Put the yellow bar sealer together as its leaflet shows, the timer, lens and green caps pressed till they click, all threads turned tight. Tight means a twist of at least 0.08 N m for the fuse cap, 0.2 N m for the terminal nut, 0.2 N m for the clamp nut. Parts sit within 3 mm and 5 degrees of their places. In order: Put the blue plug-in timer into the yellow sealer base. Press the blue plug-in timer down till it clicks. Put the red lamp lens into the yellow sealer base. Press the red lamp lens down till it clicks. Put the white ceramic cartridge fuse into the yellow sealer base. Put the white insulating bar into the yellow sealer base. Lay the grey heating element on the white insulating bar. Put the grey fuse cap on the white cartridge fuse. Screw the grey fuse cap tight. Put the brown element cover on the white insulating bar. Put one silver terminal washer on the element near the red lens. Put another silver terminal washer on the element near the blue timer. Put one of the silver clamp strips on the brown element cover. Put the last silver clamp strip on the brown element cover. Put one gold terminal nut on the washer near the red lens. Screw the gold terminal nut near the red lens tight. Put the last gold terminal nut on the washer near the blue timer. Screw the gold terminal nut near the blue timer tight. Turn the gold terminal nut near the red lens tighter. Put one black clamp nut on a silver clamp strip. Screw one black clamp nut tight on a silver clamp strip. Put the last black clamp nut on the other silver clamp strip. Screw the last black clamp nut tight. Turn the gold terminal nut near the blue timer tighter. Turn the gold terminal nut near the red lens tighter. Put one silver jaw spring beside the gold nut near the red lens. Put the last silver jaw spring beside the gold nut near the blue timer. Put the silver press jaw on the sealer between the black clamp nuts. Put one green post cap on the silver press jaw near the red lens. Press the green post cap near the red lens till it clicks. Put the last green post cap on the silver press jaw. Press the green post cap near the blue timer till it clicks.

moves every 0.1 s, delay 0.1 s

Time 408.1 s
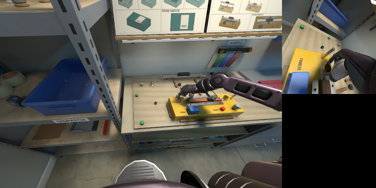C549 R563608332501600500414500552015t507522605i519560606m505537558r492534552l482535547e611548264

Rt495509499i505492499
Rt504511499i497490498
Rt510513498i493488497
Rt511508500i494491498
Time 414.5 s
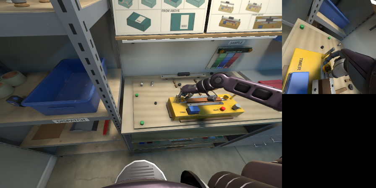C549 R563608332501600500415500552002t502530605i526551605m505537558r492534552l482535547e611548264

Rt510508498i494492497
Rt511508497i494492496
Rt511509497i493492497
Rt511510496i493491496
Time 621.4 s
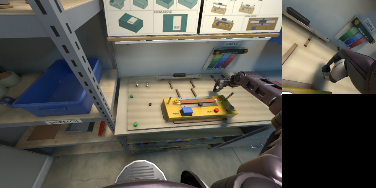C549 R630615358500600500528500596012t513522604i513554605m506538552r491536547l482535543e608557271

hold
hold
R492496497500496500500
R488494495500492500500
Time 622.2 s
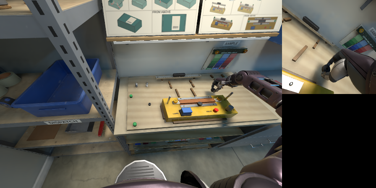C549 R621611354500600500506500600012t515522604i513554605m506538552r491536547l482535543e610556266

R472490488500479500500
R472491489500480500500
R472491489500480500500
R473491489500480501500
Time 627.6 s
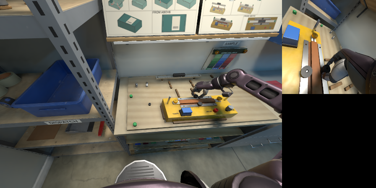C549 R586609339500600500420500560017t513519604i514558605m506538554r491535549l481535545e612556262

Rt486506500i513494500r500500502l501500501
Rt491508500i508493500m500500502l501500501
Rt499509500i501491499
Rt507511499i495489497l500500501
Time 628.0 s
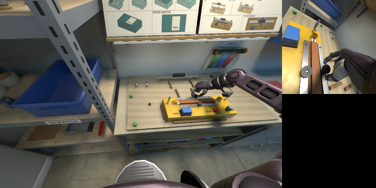C549 R586609339500600500420500560009t499524604i528552606m506538556r491535551l482534546e612555262

Rt510512498i493488496r500500501
Rt510507499i494492497
hold
Rt510506499i494492497m500500501
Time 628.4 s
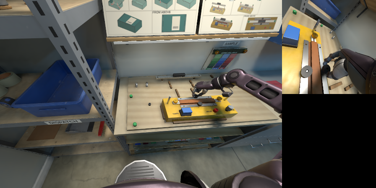C549 R586609339500600500420500560004t502528604i525549605m506538557r491535552l481534547e612556262

Rt510507498i494492497
Rt511508497i493492496
Rt511509497
Rt511510497i495490496
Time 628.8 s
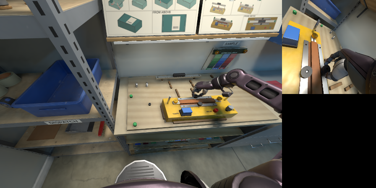C549 R586609339500600500420500559009t506524604i519552605m506538558r491535552l481534547e612556262

Rt509512497i496489497
Rt508512497l501500501
Rt503499500i497502500
Rt502495500i499505500
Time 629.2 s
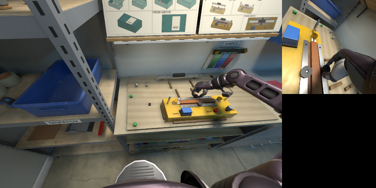C549 R586609339500600500420500559011t514523605i513554606m506538558r491535552l482534547e612556262

hold
Rt496497500i504503500
Rt489500500i510499500
Rt484505499i514495499
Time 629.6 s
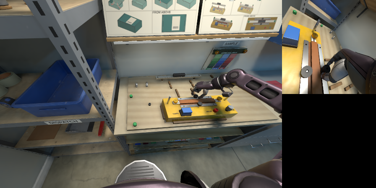C549 R586609339500600500420500560018t513518605i514559606m506538558r491535552l482534547e612556262

Rt486507499i512494499
Rt495509499i505492499
Rt504511500i498490499
Rt509512499i493487497
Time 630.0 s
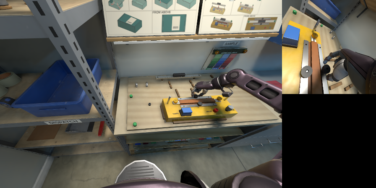C549 R586609339500600500420500560007t499526604i527551605m506538558r491535552l482534547e612555262

Rt511507500i494491498
Ri494492497
Rt510506499
Rt510507498i494492496
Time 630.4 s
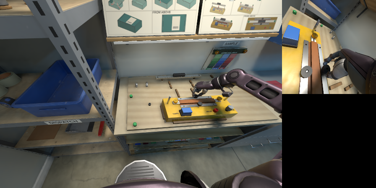C549 R586609339500600500420500560005t502527605i524550605m506538558r491535552l482534547e612556262

Rt511508497i494492496
Rt511509497i493492496
Rt511510497i494491496
Rt511511497i495490497
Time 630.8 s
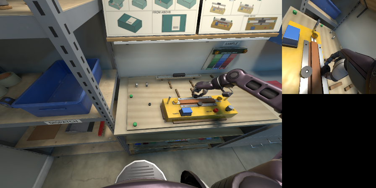C549 R586609339500600500420500559010t507524604i518553605m506538558r491535552l482534547e612556262

hold
Rt505499500i497500500
Rt503497500i498503500
Rt502495500i499504500
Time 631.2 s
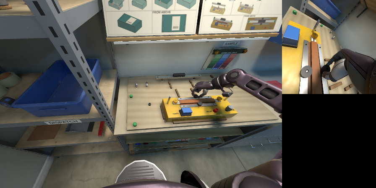C549 R586609339500600500420500560013t514522605i513555606m506538558r491535552l482534547e612556262

Rt498496499i502503499
Rt492499500i508501500
Rt486503500i513497500
Rt485507500i513494500
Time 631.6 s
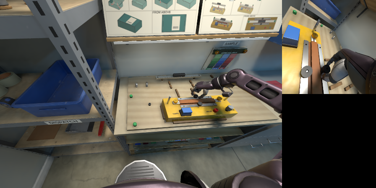C549 R586609339500600500420500560018t510518604i517558605m506538558r491535552l482534547e612556262

Rt491508500i508493500
Rt500510499i500491498
Rt507512499i494488497
Rt509512498i493488496
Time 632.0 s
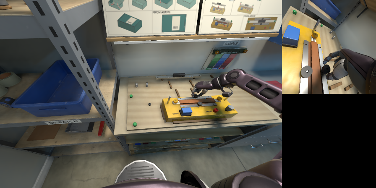C549 R586609339500600500420500560005t500527604i527550605m506538558r491535552l482534547e612556262

Rt510507499i494491497
hold
Rt510507499i494492497
Rt511507498i494492497
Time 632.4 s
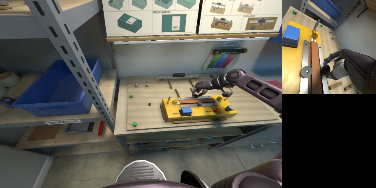C549 R586609339500600500420500560005t503526604i524550605m506538558r491535552l482534547e612556262

Rt512508497i493492496
Rt512509497i494491496
Rt511511496i494490496
Rt510512496
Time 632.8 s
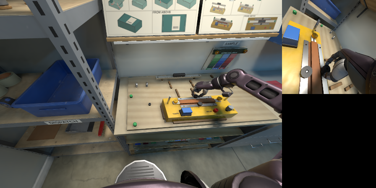C549 R586609339500600500420500559011t509523604i517554605m506538558r491535552l482534547e612556262

hold
Rt503498500i498502500
Rt502495500i499505500
R499500499t500495500
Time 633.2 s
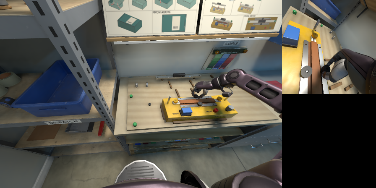C549 R586609339500600500420500560014t514521604i513556605m506538558r491535552l482534547e612556262

Rt494497500i505502500
Rt488502500i511498500
Rt485506500i515494500
Rt489508500i511493500
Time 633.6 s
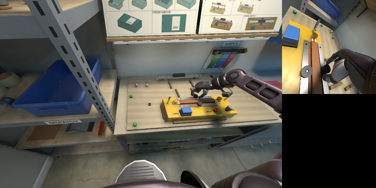C549 R586609339500600500420500560015t504520604i523557606m506538558r491535552l482534547e612556262

Rt496509500i503492499
Rt505511499i496489498
Rt509512499i493488497
Rt510507499i494491497
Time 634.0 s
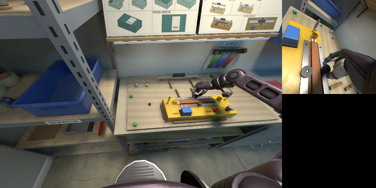C549 R586609339500600500420500560004t501527604i526549605m506538558r491535552l482534547e612556262

Rt510507499
Ri494492496
Rt510508498i493492496
Rt511508497
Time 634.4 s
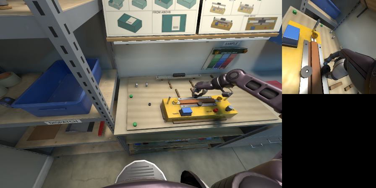C549 R586609339500600500420500560007t503526605i523551605m506538558r491535552l482534547e612556262

Rt512509497i494491497
Rt512510496i495490496
Ri495489496
Rt509512496
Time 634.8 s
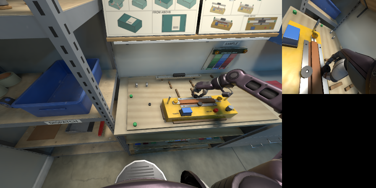C549 R586609339500600500420500559011t511522604i516554605m506538558r491535552l482534547e612556262

Rt504499500i497501500
Rt502497500i498504500
Rt501496500i499505500
Rt497497500i503503500
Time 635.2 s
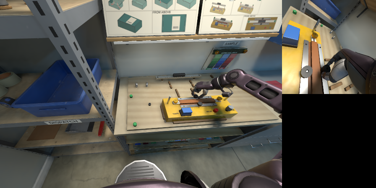C549 R586609339500600500420500560016t515520604i512558605m506538558r491535552l482534547e612556262

Rt490499500i509500500
Rt485504500i514496500
Rt486507500i513493500
Rt493508500i507492500
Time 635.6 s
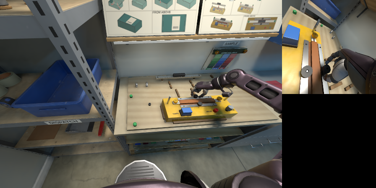C549 R586609339500600500420500560013t501521604i526556606m506538558r491535552l482534547e612556262

Rt502510499i499490498
Rt508512499i493488497
Rt511508500i493490497
Rt510507499
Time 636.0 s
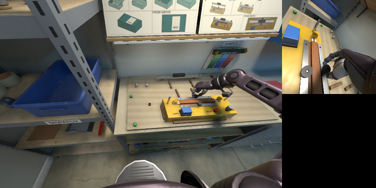C549 R586609339500600500420500560004t501527604i525550605m506538558r491535552l482534547e612556262

Ri494492497
Rt510507498
Rt511508498i494492496
Rt511509497i493491496
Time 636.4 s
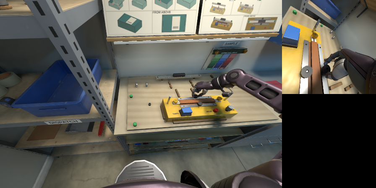C549 R586609339500600500420500560007t504525604i522552606m506538558r491535552l482534547e612556262

Rt511510497
Rt511511496i494489496
Rt510512496
Rt506500500i497500500
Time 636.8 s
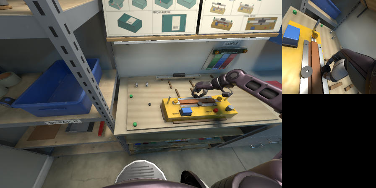C549 R586609339500600500420500559012t512522604i514554606m506538558r491535552l482534547e612556262

Rt503498500i498502500
Rt502496500i499505500
Rt499496499i501503499
Rt493498500i507502500
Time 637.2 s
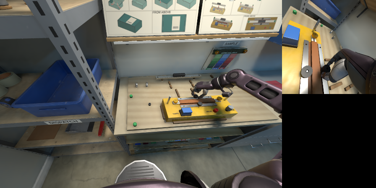C549 R586609339500600500420500560017t515519604i513558605m506538558r491535552l482534547e612556262

Rt486502500i512498500
Rt485506500i514494500
Rt490508500i509493500
Rt499510500i502491499
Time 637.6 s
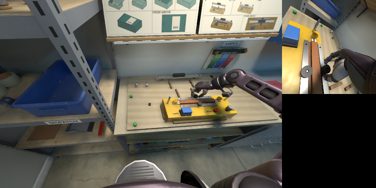C549 R586609339500600500420500560011t500522604i527554606m506538558r491535552l482534547e612556262

Rt506512499i495489497
Rt509512498i493487496
Rt510507499i494491497
hold
Rt510507499i494492497
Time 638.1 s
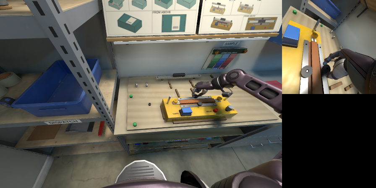C549 R586609339500600500420500560005t502527604i525550605m506538558r491535552l482534547e612556262

Rt510507498i493492496
Rt511508497i493492496
Rt512509497i493491496
Rt511511497
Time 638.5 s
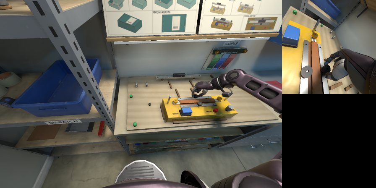C549 R586609339500600500420500559009t506524604i520553605m506538558r491535552l482534547e612556262

Rt510512497i496489497
hold
Rt504499500i497501500
Rt503496499i498504499
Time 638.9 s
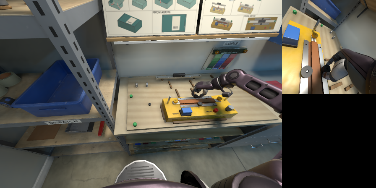C549 R586609339500600500420500559012t513522605i514555606m506538558r491535552l482534547e612556262

Rt502495499
Rt496497500i504503500
Rt489500500i510500500
Rt484505500i514495500
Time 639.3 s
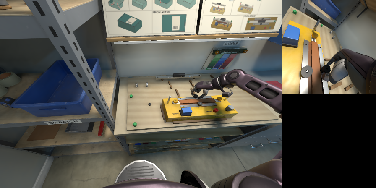C549 R586609339500600500420500560018t513518604i514559605m506538558r491535552l482534547e612556262

Rt486507500i512493500
Rt495509500i505492500
Rt504511499i497490498
Rt510513499i493488497
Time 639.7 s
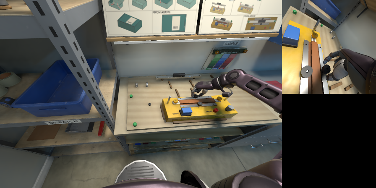C549 R586609339500600500420500560007t499525604i527551605m506538558r491535552l482534547e612556262

Rt511508499
Rt510507499
Ri495492497
Rt510507498i493492496
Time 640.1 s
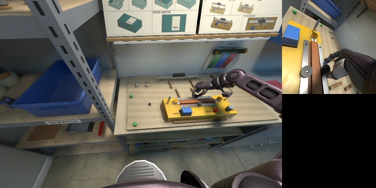C549 R586609339500600500420500560005t502527604i525550605m506538558r491535552l482534547e612556262

Rt511508498
Rt512508497i493491496
Rt512510496i494490496
Rt511511496i495489496
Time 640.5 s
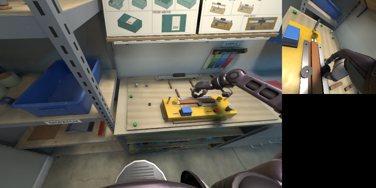C549 R586609339500600500420500559011t508523604i517554605m506538558r491535552l482534547e612556262

Rt509512496
Rt504500500i497500500
Rt503497500i499503500
Rt502496500i499505500
